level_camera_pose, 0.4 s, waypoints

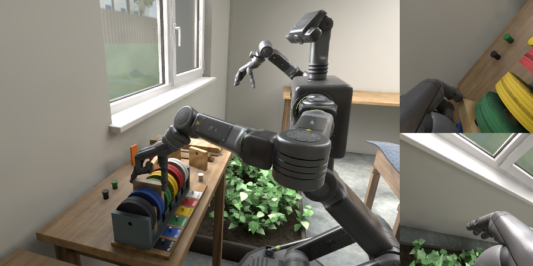R 254 229 1492, 0 100 0, -75 0 66, 96, tips 15 -12 123, 21 106 124, 4 106 125, -13 107 122, -28 104 102. L -145 387 672, -15 96 -22, 95 8 -30, 60, tips 16 5 125, 15 -96 126, 7 -45 63, -10 -43 57, -21 -38 54. Base. Camera 534, 0 33 94, 100 -1 0
R564557623500600500425500566096t500500500i500500500m500500500r500500500l500500500 L464597418485596478595508470060t500500500i500500500m500500500r500500500l500500500 B500500500

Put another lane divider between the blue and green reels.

L464599418485596478595508469045t501471502i501526502m500500501l501500500
